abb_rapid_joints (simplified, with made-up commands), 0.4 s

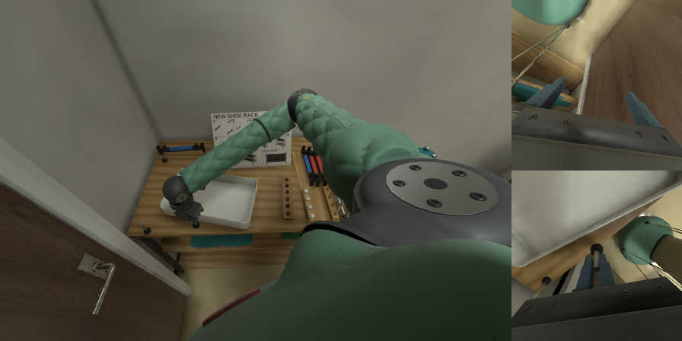R joints 69 38 -104 118 61 -75 -32, 558 -74 918, 0 0 -100, -89 -47 0, 11. L joints -57 34 -15 122 -18 -34 37, 155 300 696, 49 -6 -87, 21 98 5, 110. Torso joints 897. Base. Head -38 50. Camera 117 -45 1652, 50 -40 -77, -62 -79 0
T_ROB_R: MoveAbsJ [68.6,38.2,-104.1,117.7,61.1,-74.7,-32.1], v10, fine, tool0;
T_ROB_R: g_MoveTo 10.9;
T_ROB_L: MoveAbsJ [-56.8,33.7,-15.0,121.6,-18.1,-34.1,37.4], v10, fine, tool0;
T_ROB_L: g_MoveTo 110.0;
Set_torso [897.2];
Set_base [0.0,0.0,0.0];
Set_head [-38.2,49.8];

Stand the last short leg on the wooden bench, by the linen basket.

T_ROB_R: MoveAbsJ [66.7,38.6,-104.9,113.7,59.8,-71.9,-35.8], v150, fine, tool0;
T_ROB_R: g_MoveTo 0.0;
T_ROB_L: MoveAbsJ [-56.8,33.8,-15.0,121.6,-18.1,-34.1,37.4], v10, fine, tool0;
Set_base [0.0,-0.1,0.0];
Set_head [-38.1,49.8];
